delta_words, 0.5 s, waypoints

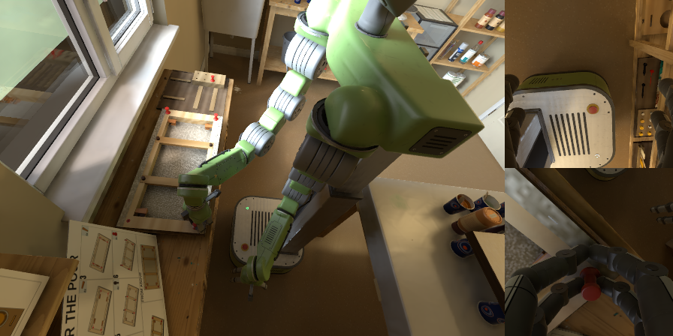R -78 800 300, 2 100 -2, 68 -2 -73, 0, tips 19 -6 146, 18 7 146, -18 14 147, -18 -11 147. L 138 1064 153, 0 100 0, -99 0 16, 126, tips 18 74 147, 18 -74 147, -18 -74 147, -18 74 147. Base. Camera 1636, 12 82 56, 99 -14 0

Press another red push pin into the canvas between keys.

R right 0 tipaway 0 open 25t500485501i500513501m500507500r500490500 L right 0 B500500500
